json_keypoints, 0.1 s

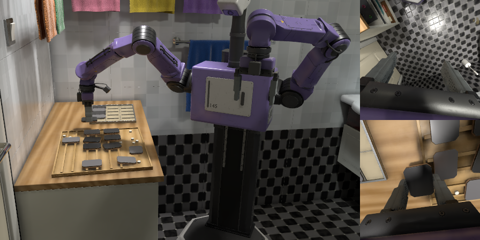R 263 -606 70, 0 0 -100, 81 59 0, 52. L 485 172 318, 0 0 -100, 0 100 0, 94. Base. Camera 1521 363 597, -87 -36 -33, -39 92 3
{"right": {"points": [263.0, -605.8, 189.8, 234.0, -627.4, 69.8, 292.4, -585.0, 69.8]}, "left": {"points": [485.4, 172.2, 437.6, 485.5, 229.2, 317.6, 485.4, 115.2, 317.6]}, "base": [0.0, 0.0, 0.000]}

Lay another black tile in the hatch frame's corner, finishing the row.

{"right": {"points": [194.9, -628.1, 185.5, 168.3, -646.9, 65.6, 221.2, -610.3, 65.4]}, "left": {"points": [485.4, 172.3, 437.6, 485.5, 229.3, 317.6, 485.5, 115.3, 317.6]}}
